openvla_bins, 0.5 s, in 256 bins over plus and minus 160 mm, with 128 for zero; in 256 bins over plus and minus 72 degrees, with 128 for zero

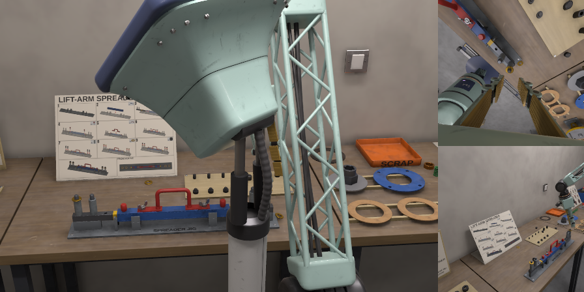R 156 72 1503, 24 95 18, 70 -30 65, 44. Base. Camera 869, 0 -91 -42

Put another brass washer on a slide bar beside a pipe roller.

154 138 150 133 63 112 63 128 128 128
